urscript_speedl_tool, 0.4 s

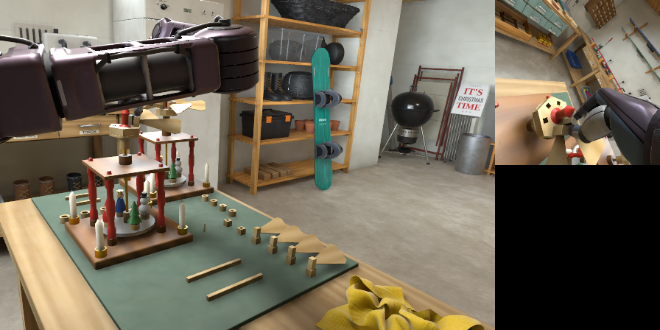R -253 127 833, -2 98 20, -95 -8 31, 2, tips 13 29 105, 14 49 106, 6 38 55, -9 35 48, -18 34 44. Base. Camera 422, 1 26 96, 100 -6 0

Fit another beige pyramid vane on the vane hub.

speedl(in_tool([0.003, -0.011, -0.003, 0.09, -0.03, 0.48]), a=5)
rq_move(255)
set_thumb([0.000, 0.000, 0.000])
set_index([0.000, 0.000, 0.000])
set_middle([0.000, 0.000, 0.000])
set_ring([0.000, 0.000, 0.000])
set_little([0.000, 0.000, 0.000])
set_base([0.000, 0.000, 0.000])
